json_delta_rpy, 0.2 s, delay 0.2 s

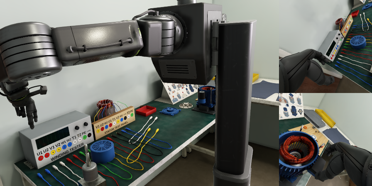R 84 -762 167, 2 -1 -100, -22 -97 1, 60, tips 13 3 105, 20 76 105, 5 75 105, -8 34 54, -18 32 49. L 512 318 323, 0 1 -100, -75 66 0, 44, tips 13 -11 105, 20 -68 105, 5 -68 105, -8 -34 55, -18 -33 50. Base. Camera -191 762 627, 48 -82 -29, -87 -48 -8

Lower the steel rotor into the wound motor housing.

{"right": {"position": {"x": -0.1, "y": 0.6, "z": 0.6}, "ring": {"ring_x": 0.0, "ring_y": -1.1, "ring_z": 0.8}}}
